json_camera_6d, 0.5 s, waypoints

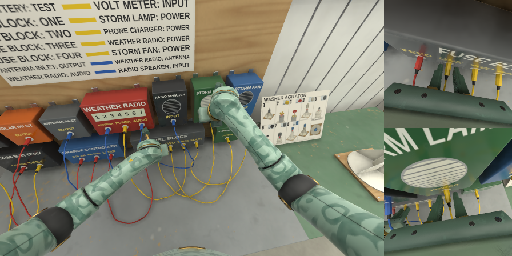R 70 -34 620, -9 16 98, 99 -13 11, 23. L -164 108 715, -10 13 99, 98 -13 12, 23. Base. Head 0 47. Camera 1477, 0 -68 -74
{"right": {"position": [0.070, -0.034, 0.620], "rotation": [-0.145, -0.979, 0.141, 0.985, -0.130, 0.111], "gripper": 0.023}, "left": {"position": [-0.164, 0.108, 0.715], "rotation": [-0.148, -0.983, 0.109, 0.984, -0.135, 0.120], "gripper": 0.023}, "base": [0.000, 0.000, 0.000], "head": [0.000, 0.826]}

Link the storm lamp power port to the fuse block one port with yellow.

{"right": {"position": [0.074, -0.033, 0.593], "rotation": [-0.142, -0.979, 0.143, 0.986, -0.127, 0.109], "gripper": 0.023}, "left": {"position": [-0.156, 0.105, 0.695], "rotation": [-0.148, -0.983, 0.110, 0.984, -0.135, 0.120], "gripper": 0.023}, "base": [0.000, 0.000, 0.000], "head": [0.000, 0.826]}
